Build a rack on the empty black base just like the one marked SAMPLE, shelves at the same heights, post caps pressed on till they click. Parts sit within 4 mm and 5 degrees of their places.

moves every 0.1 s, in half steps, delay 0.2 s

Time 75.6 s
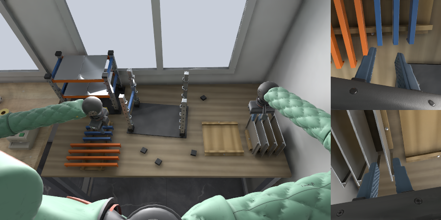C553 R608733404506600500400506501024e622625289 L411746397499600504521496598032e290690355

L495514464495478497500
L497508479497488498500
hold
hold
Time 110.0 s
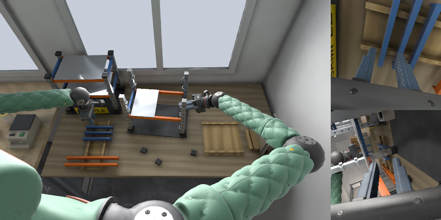C553 R519739432409541508541591498024e605655320 L392750417501600500500500400033e281658365

R614490477498496458500e518438490
R606482463498496461500e521440482
R603476454498498461500
R599468444498498461500
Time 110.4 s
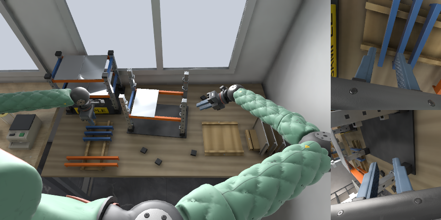C553 R544739429424565506565576498024e611642314 L392750417501600500500500400033e281658365

R592464437497496460500
R589460431497496460500
R586458427497498460500
R583458425496498462500e520462442
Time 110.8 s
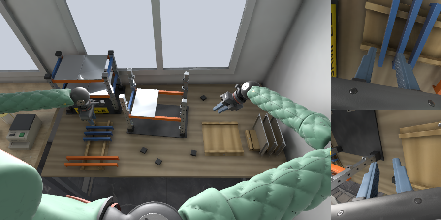C553 R565733417446584504584554498024e618630299 L392750417501600500500500400033e281658365

R580458425497498463500e517466442
R585462426498496461500
R589468426497496460500
R592480433496498462500
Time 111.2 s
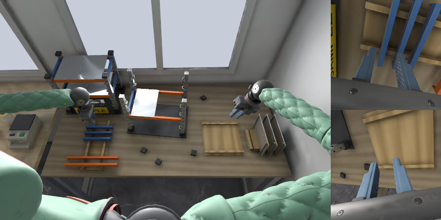C553 R584725402471596503596529498024e623623282 L392750417501600500500500400033e281658365

R597494440496498465500
R595518458497498472500
R590538474498498477500
R569546489
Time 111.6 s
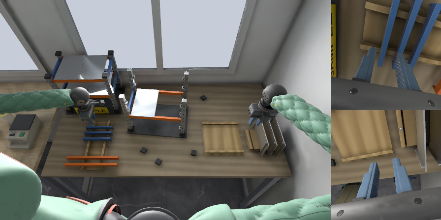C553 R604723388497600500600503500024e625623270 L392750417501600500500500400033e281658365

R552542497499500494500e497502531
R527524498
hold
hold
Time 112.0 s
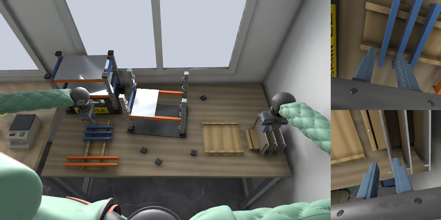C553 R618732387504600499600496500024e625624271 L392750417500600500500500400033e281658365

hold
hold
hold
R497498501
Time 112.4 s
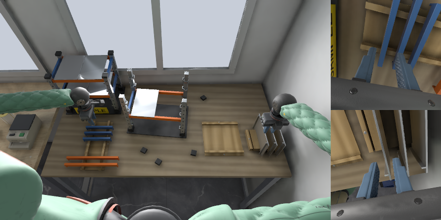C553 R619732386504600499600496500024e625624271 L392750417501600500500500400033e281658365

hold
hold
hold
R497506517
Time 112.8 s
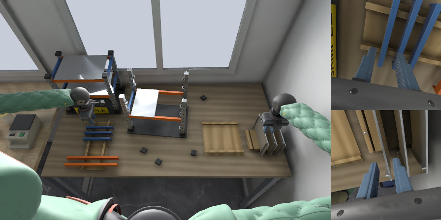C553 R619733387504600499600496500024e625624271 L392750417501600500500500400033e281658365

R496520536501500498500
R495532542
R499536535
R500538519
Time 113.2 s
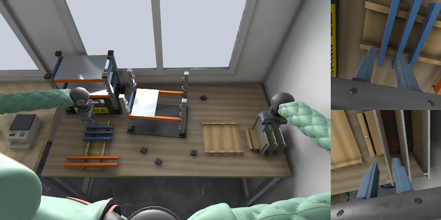C553 R618736392505600500600495500024e624625279 L392750417501600500500500400033e281658365

R500536504503502499500
R500530496e492504535
R499520494e492502535
R497508498e493508529
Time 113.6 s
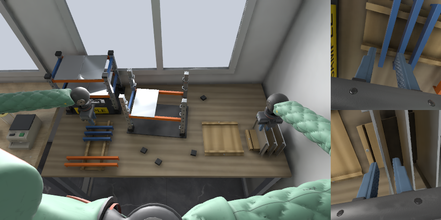C553 R619745395505600500600495499024e623626284 L392750417501600500500500400033e281658365

R498504496e494506525
R498498499e495508518
Re495504518
hold
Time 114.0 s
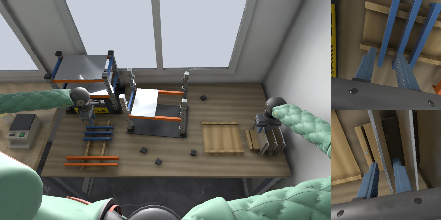C553 R619747395505600500600495499024e622626286 L392750417501600500500500400033e281658365

hold
hold
hold
hold
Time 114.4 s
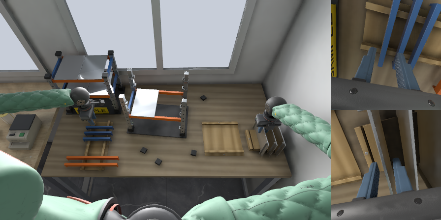C553 R619747395505600500600495499024e622627285 L392750417501600500500500400033e281659365

R498494496
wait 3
R498496499500500500476
hold
hold
